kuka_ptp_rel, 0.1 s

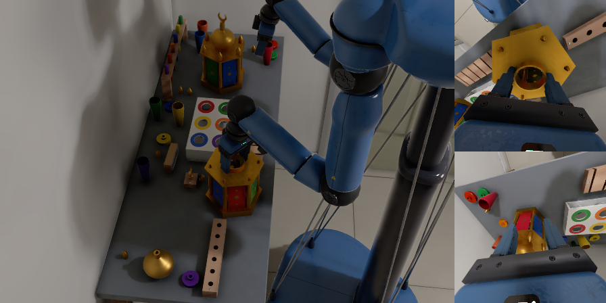R joints 23 4 112 0 -102 -36, 467 -379 213, 23 -9 -97, -21 97 -14, 54. L joints -19 -9 118 1 -104 -7, 379 111 165, 9 -5 -99, 45 90 0, 61. Torso joints 815. Base. Camera -1 1154 1404, 24 -63 -73, -93 -36 0

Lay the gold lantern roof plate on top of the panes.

L: GRIP(51.3)
